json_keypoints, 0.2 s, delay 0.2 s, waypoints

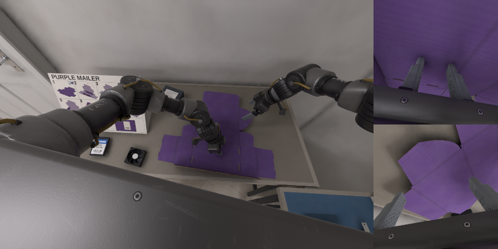R 636 -178 909, 6 40 -91, -96 26 5, 110. L 432 -78 818, 3 -43 -90, 100 8 0, 39. Base. Camera 113 17 1551, 49 12 -86, 24 -97 0
{"right": {"points": [628.9, -226.3, 1018.4, 698.8, -194.9, 905.4, 573.5, -160.9, 912.1]}, "left": {"points": [428.1, -27.4, 926.3, 461.7, -76.2, 817.8, 402.7, -80.7, 817.7]}, "base": [0.0, 0.0, 0.000]}

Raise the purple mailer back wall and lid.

{"right": {"points": [638.6, -208.8, 944.2, 710.0, -179.6, 831.9, 586.8, -141.5, 837.6]}, "left": {"points": [428.3, -28.6, 916.8, 462.0, -76.2, 807.7, 402.4, -80.7, 807.7]}, "base": [0.1, 0.0, 0.001]}
